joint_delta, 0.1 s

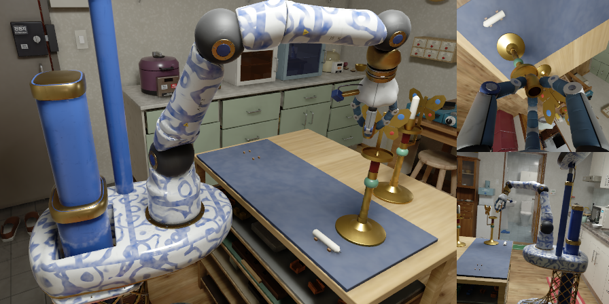R joints 73 26 63 82 -3 73 -58, 526 -150 1121, 29 28 -92, 66 63 40, 24, tips 0 -20 146, 17 11 146, -17 9 146. Torso joints 482. Base. Camera -70 -757 1410, 31 85 -43, 94 -34 2

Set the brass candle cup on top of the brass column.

R407586457382440540499485t500512495i481491490m517494492 B500500500
